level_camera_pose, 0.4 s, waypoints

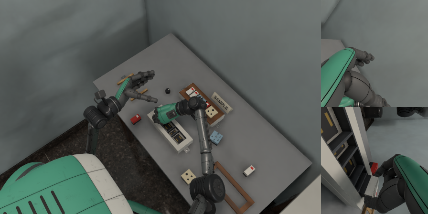R -57 1108 552, -44 70 56, -78 1 -62, 25, tips 14 18 124, 14 72 125, 6 45 62, -10 43 56, -22 42 51. L -64 806 508, 99 13 10, 11 -7 -99, 96, tips 15 12 123, 21 -106 124, 4 -106 125, -13 -107 122, -28 -104 102. Base. Camera 1169, -4 88 47, 100 5 0
R486777388456570556422501438025t500500500i500500500m500500500r500500500l500500500 L484701377599513510511493401096t500500500i500500500m500500500r500500500l500500500 B500500500

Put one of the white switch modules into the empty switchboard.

R486780387453565560422501438010t502522495i504479495r499500501l501500500
